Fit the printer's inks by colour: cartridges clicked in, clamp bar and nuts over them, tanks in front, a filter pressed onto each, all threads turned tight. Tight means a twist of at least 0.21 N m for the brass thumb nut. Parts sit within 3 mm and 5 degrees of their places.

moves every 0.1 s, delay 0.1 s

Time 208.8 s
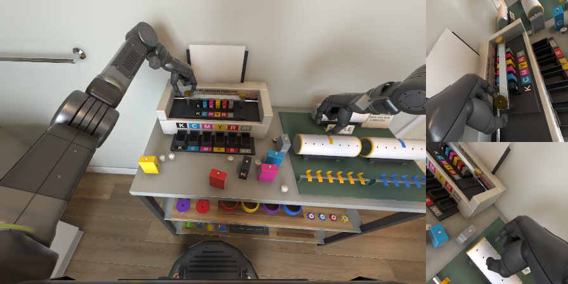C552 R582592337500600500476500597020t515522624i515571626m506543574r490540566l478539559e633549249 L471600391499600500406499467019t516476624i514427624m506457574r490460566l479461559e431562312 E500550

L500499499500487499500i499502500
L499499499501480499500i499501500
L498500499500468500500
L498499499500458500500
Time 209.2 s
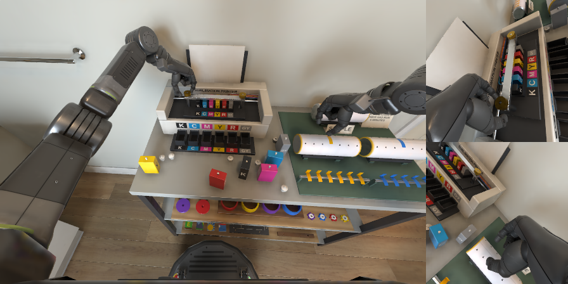C552 R582592337500600500476500597020t515522624i515571626m506543574r490540566l478539559e633549249 L471600391499600501416500446019t515476624i514427624m506457574r490460566l479461559e425568310 E500550

L499498499501454499500
L500498499501464499500e490506495
L501499499501481499500
hold
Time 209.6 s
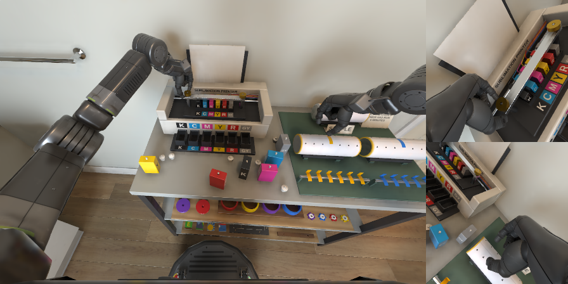C552 R582592337500600500476500597020t515522624i515571626m506543574r490540566l478539559e633549249 L471600391499600501454500411019t515476624i514427624m506457574r490460566l479461559e418574307 E500550

L499499499
hold
hold
hold
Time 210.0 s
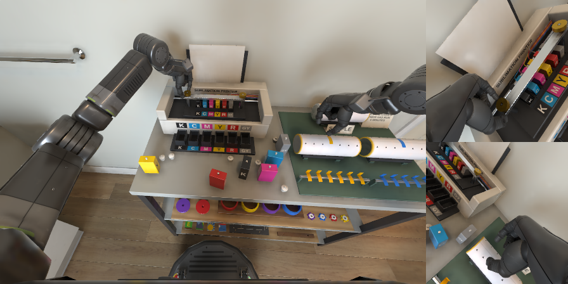C552 R582592337500600500476500597020t515522624i515571626m506543574r490540566l478539559e633549249 L471600391499600501455501411019t515476624i514427624m506457574r490460566l479461559e418574307 E500550

hold
hold
Lt499496500i499500500
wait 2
Lt500496500
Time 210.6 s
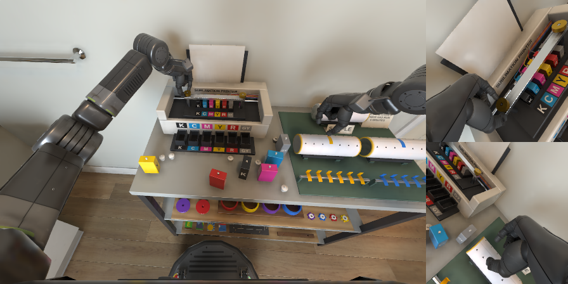C552 R582592337500600500476500597020t515522624i515571626m506543574r490540566l478539559e633549249 L471600391499600501455501411016t515473624i514427624m506457574r490460566l479461559e418574307 E500550

Lt500496500
hold
Lt501493498i500504498r500500499
Lt503477491i502520493m500500498r500500497l500500498
Lt505462481i505534484m500500497l500500497
Lt507458476i505536481m500500497r500500497
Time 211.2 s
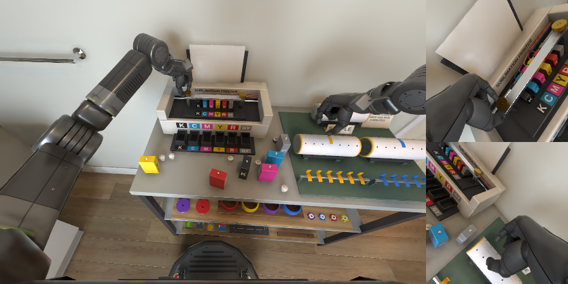C552 R582592337500600500476500597020t515522624i515571626m506543574r490540566l478539559e633549249 L471600391499600501455500410004t514465623i516436621m506457573r490460565l479461558e418574307 E500550

Lt508465479i503530484m500500497r500500497l501499497
Lt506484490i498529484m500500497r500500497
Lt506487493i500527486m500500497r500500497l501499498
Lt507485492i501528485m500500497r500500497l500500498
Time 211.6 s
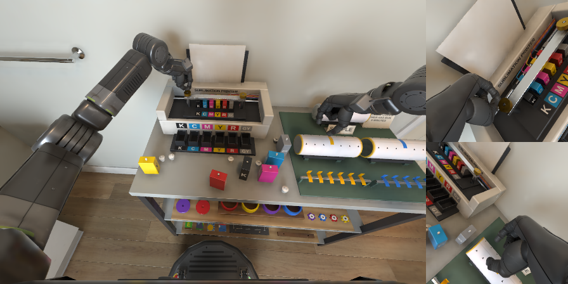C552 R582592336500600500476500597020t515522624i515571626m506543574r490540566l478539559e633549248 L470600391499600501456501410000t513442613i520443620m506456570r490460561l479460555e418573306 E500550

Lt507484490i502530483m500500497l500500498
Lt509483489i504531482m500500497r500499497l500500498
Lm500500497l500499498
L499498498500500500500t509483488m500500497
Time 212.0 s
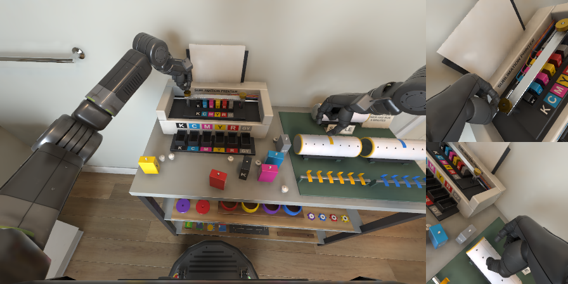C552 R582592336500600500476500597020t515522624i515571626m506543574r490540566l478539559e633549248 L470600392499600502456501410000t510442614i518443621m506454568r490460558l479460553e418573306 E500550

Lt509483487i505530481m500500497r500499499l500499499
Li506530482r500499499l500499499
Lt509483486r499498499
L499499496
Lt508488491i506522488m500500497r500499498l500499498
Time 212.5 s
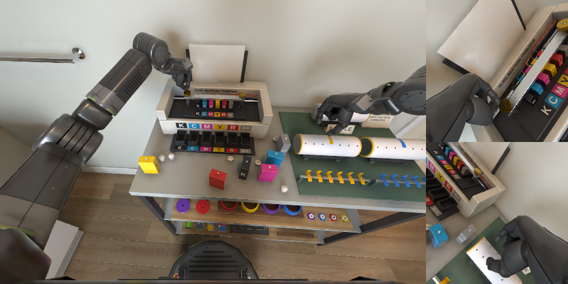C552 R582592336500600500476500597020t515522624i515571626m506543574r490540566l478539559e633549248 L470600392499600502456501410000t509443614i517446621m506453565r490458556l478458551e418573307 E500550

R499498498 Lt504521509i499484507m500503509r500502509l501503509
Lt504519508i500484507r500502510
L499499496500502500500t504518507i500485506m500503509
L500500498500508500500
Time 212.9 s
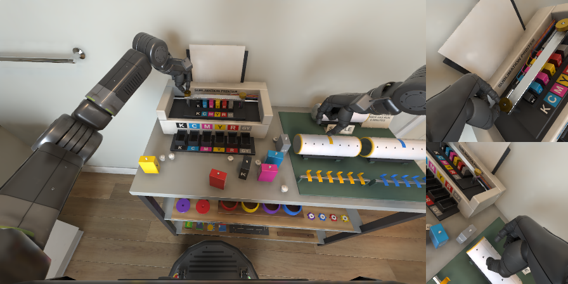C552 R582592337500600500476500597020t515522624i515571626m506543574r490540566l478539559e633549249 L470599392499600502456501410000t511457620i516434627m506456573r490460564l479461558e418573307 E500550

L500500500500514500500t503506502i500499500r500500501
L500499500500512500500t503504502
Lt504500500i502519496
Lt505480492i505536486m500500497r500500498l500500498
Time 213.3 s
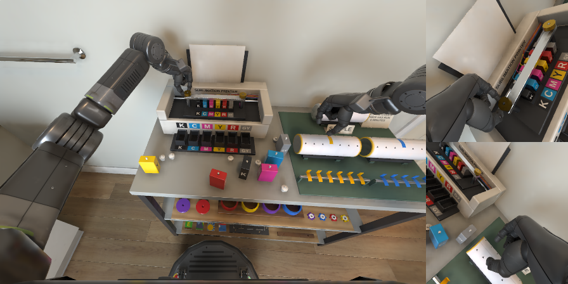C552 R582592337500600500476500597020t515522624i515571626m506543574r490540566l478539559e633549249 L470599392499600502444501417006t512465622i517431628m506457574r490460566l479461560e418573307 E500550

Lt507464481i508547473r500500497
Lt508461477i510543469m500500497l501500497
L502495495t507475484i509534475l501500499
L501489494t505491496i504518490m500500501r500500501l501500500
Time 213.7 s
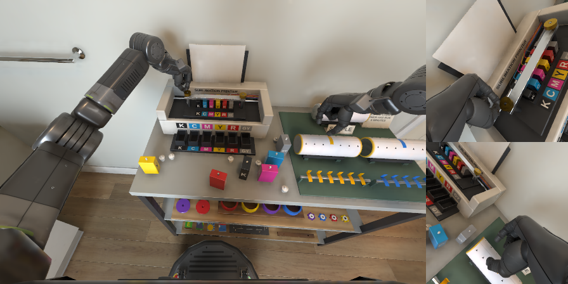C552 R582592336500600500476500597020t515522624i515571626m506543574r490540566l478539559e633549248 L470600392499600502444501417000t511450617i517449623m506456571r490460563l479461557e419572307 E500550

L501485494t505511506i500497501m500500502r500500502l500500502
L501483495t505518508i499490503
L501486496i499492502m500500502r500500502
Ll500500501
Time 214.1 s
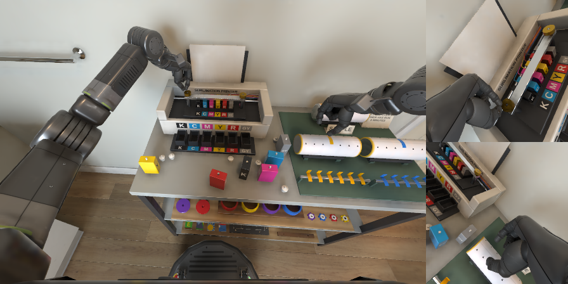C552 R582591336500600500476500597020t515522624i515571626m506543574r490540566l478539559e633549249 L470595392499600502444501417000t514461623i516443625m506456573r490460565l479461559e418571308 E500550

hold
L498500501
hold
hold
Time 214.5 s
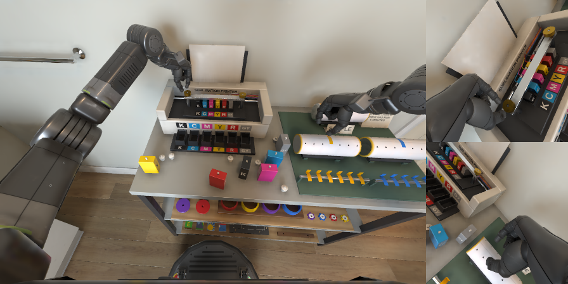C552 R582592337500600500476500597020t515522624i515571626m506543574r490540566l478539559e633549249 L470595392499600502444501417005t515468625i516439626m506456574r490460566l479461560e419570308 E500550

hold
Lt500504500i499496500
Lt500510500i499490500
Lt500511500i500489500
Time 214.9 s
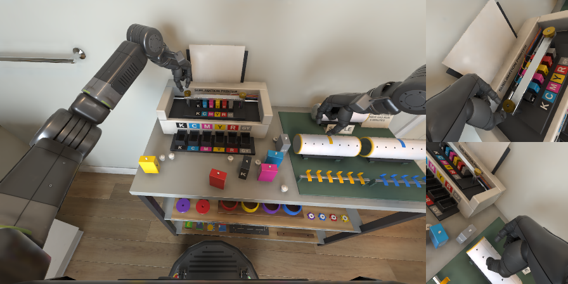C552 R582592337500600500476500597020t515522624i515571626m506543574r490540566l478539559e633549249 L470594392499600502444501417008t515469625i515437626m506456574r490460566l479461560e419570308 E500550

Li500492500
hold
hold
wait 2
L501498498
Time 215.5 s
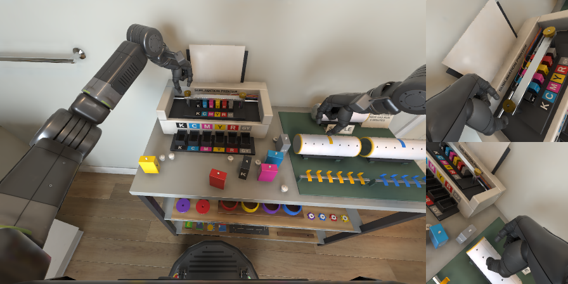C552 R582592337500600500476500597020t515522624i515571626m506543574r490540566l478539559e633549249 L470595392499600502444501417022t515479625i515428626m506456574r490460566l479461560e419570308 E500550

L504497495499500499500
L506497493
L506497494499500499500
L504498495
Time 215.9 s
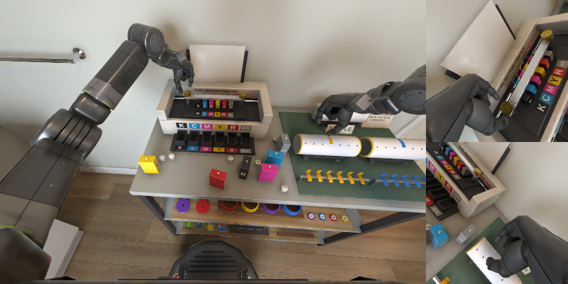C552 R582592337500600500476500597020t515522624i515571626m506543574r490540566l478539559e633549249 L472594391500600501444500417022t515479625i515428626m506456574r490460566l479461560e419570308 E500550

L502498497
hold
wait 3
L500499500
hold
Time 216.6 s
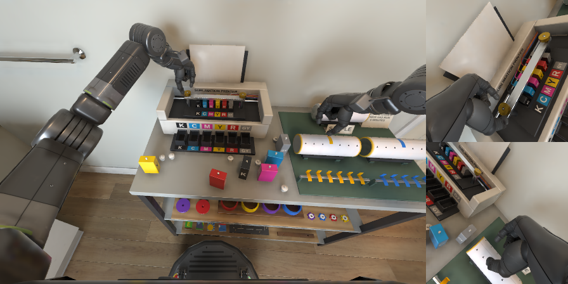C552 R582592337500600500476500597020t515522624i515571626m506543574r490540566l478539559e633549249 L473594390500600500444500417022t515479625i515428626m506456574r490460566l479461560e419570308 E500550

hold
hold
L499504499
L498509498
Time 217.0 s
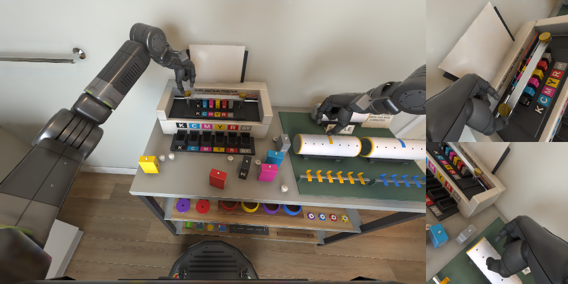C552 R582592337500600500476500597020t515522624i515571626m506543574r490540566l478539559e633549249 L473594390500600500444500417022t515479625i515428626m506456574r490460566l479461560e419570308 E500550

L498512498
L498510499
L499506499
hold
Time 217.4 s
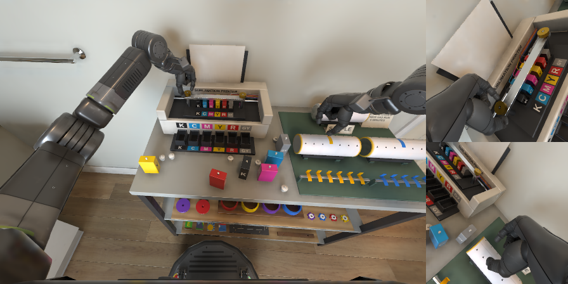C552 R582592337500600500476500597020t515522624i515571626m506543574r490540566l478539559e633549249 L473598390500600500444500417022t515479625i515428626m506456574r490460566l479461560e419573308 E500550

L499499499
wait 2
Lt500493500i500506500
hold
Li500507500
Lt500494500i500507500
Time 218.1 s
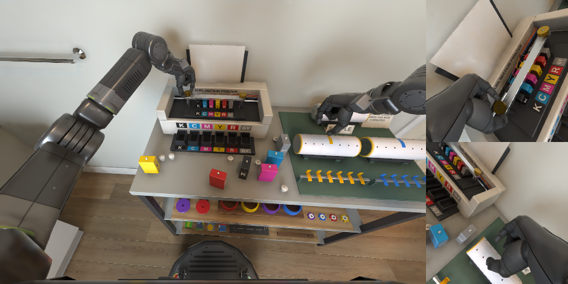C552 R582592337500600500476500597020t515522624i515571626m506543574r490540566l478539559e633549249 L473599390500600500444500417016t515475625i515431626m506456574r490460566l479461560e419573308 E500550

Lt500500499i500507500
Lt501491498i501511497
Lt503472489i505528488m500500497r500500498l500500498
Lt506456479i509541476r500500497l501500497
Lt506453474i510543472m500500497
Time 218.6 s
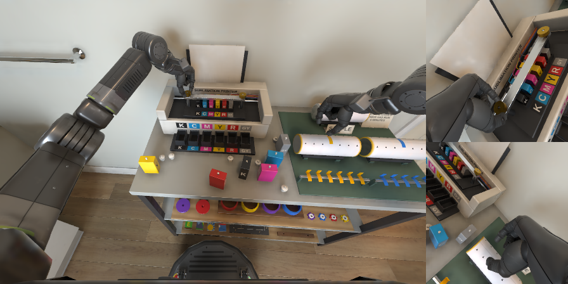C552 R582592337500600500476500597020t515522624i515571626m506543574r490540566l478539559e633549249 L473599390500600500444500417011t515472624i515436626m506456574r490460566l479461559e419573307 E500550

Lt506453474i510544472m500500497r500500497l501499497
Lm500500497r500500497
Lt505455475m500500497l500500498
Lm500500497r500500497l500500498
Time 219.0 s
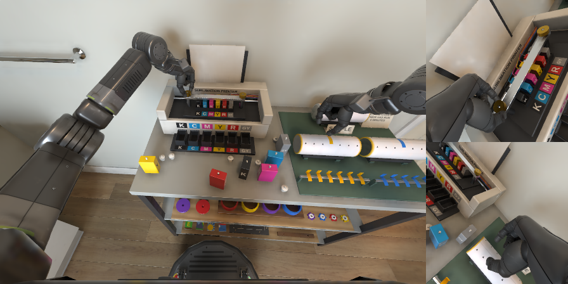C552 R582592337500600500476500597020t515522624i515571626m506543574r490540566l478539559e633549249 L473599390500600500444500417009t516469624i515435625m506456570r490460562l479460556e419573308 E500550

L500498500500501500500
L500498500500508500500m500500497r500499497l500499498
L500498500500514499500
L500498500500512499500i510547471m500500497r500499498l500499498
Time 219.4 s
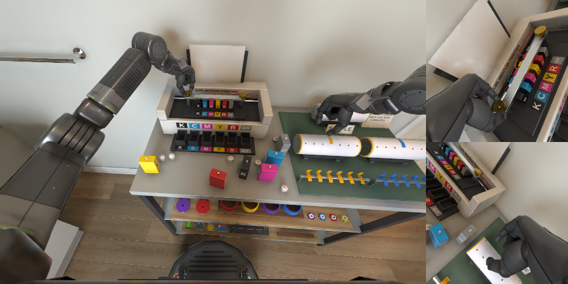C552 R582592337500600500476500597020t515522624i515571626m506543574r490540566l478539559e633549249 L473599390500600500439500420009t517469624i515435625m506456566r490460558l479460553e419573308 E500550

L500498499
L501498499501502500500
Lt501456475m500499499r500499499l500499499
hold
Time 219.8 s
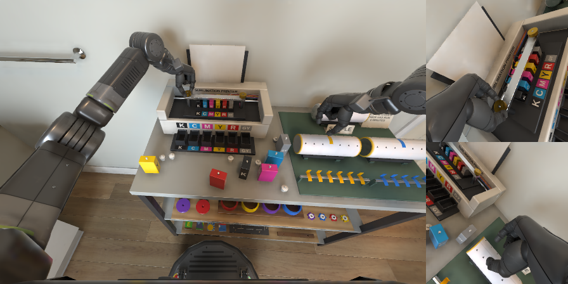C552 R582592337500600500476500597020t515522624i515571626m506543574r490540566l478539559e633549249 L473599390500600500434501425009t519469624i515435625m507456564r490459557l478459552e420572308 E500550

L501498499500505500500
L501498499500513500500r499498499
L501498499500515500500
Lt499457476
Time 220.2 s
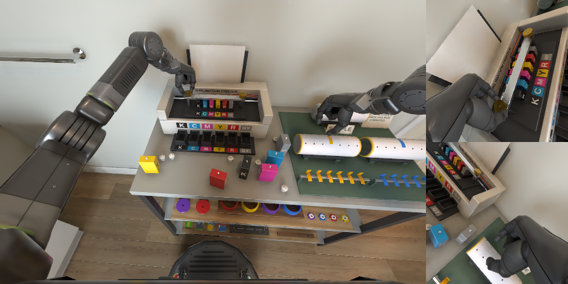C552 R582592337500600500476500597020t515522624i515571626m506543574r490540566l478539559e633549249 L473599390500600500427500432009t519469624i515435625m507455563r490457556l478458551e421572308 E500550

hold
hold
L501498499500507500500
L501498499500511500500
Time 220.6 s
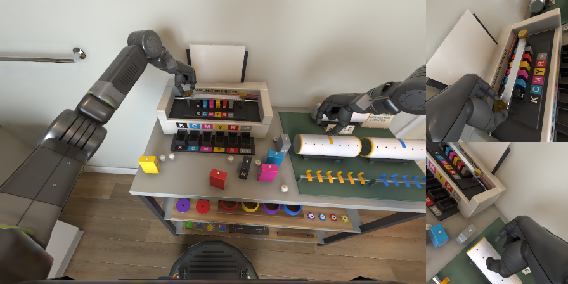C552 R582592337500600500476500597020t515522624i515571626m506543574r490540566l478539559e633549249 L473599390500600500424500435009t520469624i515435625m507455563r490457556l478458551e421571309 E500550

L501498499500510500500
hold
Lt497457476i510548470
hold
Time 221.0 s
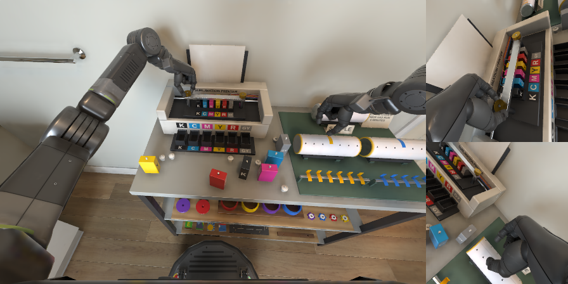C552 R582592337500600500476500597020t515522624i515571626m506543574r490540566l478539559e633549249 L473599390500600500418500443009t520469624i515435625m507455563r490457556l478458551e423570310 E500550

hold
R490502497500495500500t500498500i500502500 Lt496476491i505528489
R480505494500490500500 L501497499t501500500i500501500
R468508491500484500500 Lt500501500i500499500
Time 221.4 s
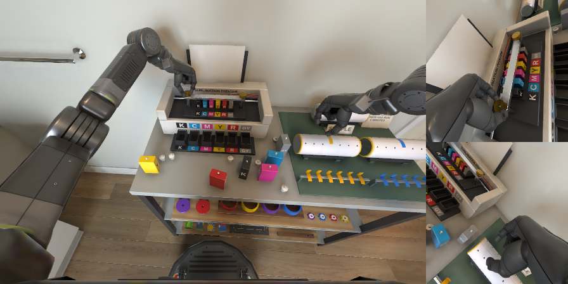C552 R580592336500600500472500596022t515521624i515572626m506543574r490540566l478539559e633549249 L473599390500600500418500443010t520470624i515435625m507455563r490457556l478458551e423570310 E500550

R462509490500481500500 L501495498t499501500i499498500
R458510489500479500500 L500487498500499499500t499500499i500498500
R457511488500479500500 L496480496500497499500t500501499i500497500
R457511488500479500500 L483482486500493500500t498507500i500495500m500501504r500502504l501502502
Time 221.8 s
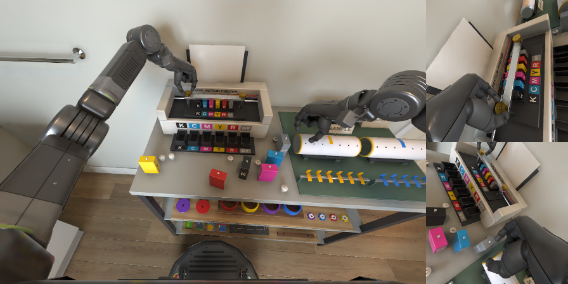C552 R565596333500600500449500586023t515520624i515573626m506543574r490540566l478539559e632550254 L473596390501600500418501442013t520472624i515432626m507455563r490457556l478458551e423569310 E500550

R457512488500479500500 L469490474500490500500t497507501i500497500m500502507r500501503l501502503e457511483
R455512488500478500500 L459496465500488500500t496505501m500502508r500502507l501502506
R454512488500478500500e488503528 L456498463500488500500m500500506r500500504
R455512488500479500500e486501530 L456499462499487500500t498500500m500500502r500500504
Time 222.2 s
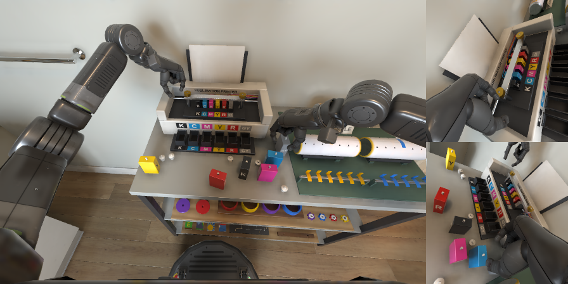C552 R549602329501600500426501567023t515520624i515573626m506543574r490540566l478539559e629551264 L462592380500600501427501432021t517478624i515428626m507457570r490459561l479460555e409572304 E500550

R456512489500479501500 L457499462499487500500m500500502r500500502l500500502
R457512488500479501500 L457499462499487500500m500500502r500500502l500500502
R460511489500480500500 L457498462500487500500
R471512492500484500500 L457499462499487500500r500500501
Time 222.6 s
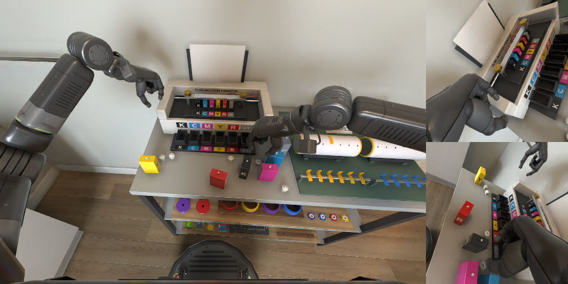C552 R532606324500600500410500544023t515520624i515573626m506543574r490540566l478539559e623552276 L445592366500600501440501420021t515478624i515428626m507457573r490459564l478461558e392576291 E500550

R484513495500490500500 L457499462499487499500m500499501r500501501l500500501
R495508498500495501500 L458498463499486499500
L459498463500486500500r500501501
L460498464500487501500
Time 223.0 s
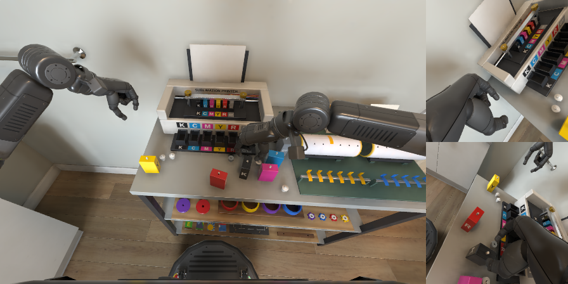C552 R526611323500600499405500531023t515520624i515573626m506543574r490540566l478539559e618555282 L428592352501600501456501410021t515478624i515428626m507456574r490459565l478461559e377575275 E500550

L462498466499488500500l501500500
L469498473499490500500
L477499480499492500500
L488499489
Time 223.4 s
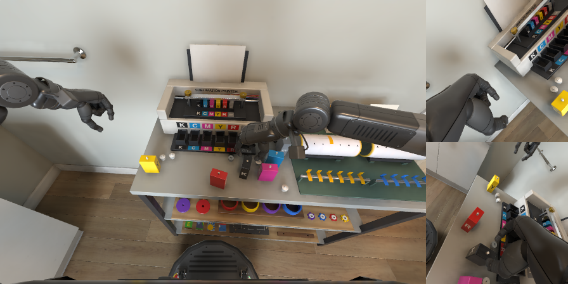C552 R526611323500600500405500531023t515520624i515573626m506543574r490540566l478539559e618555282 L415591340501600501470501405021t515478624i515428626m507456574r490460566l479461559e366568257 E500550

R501500500 L496499496500498500500
hold
hold
hold
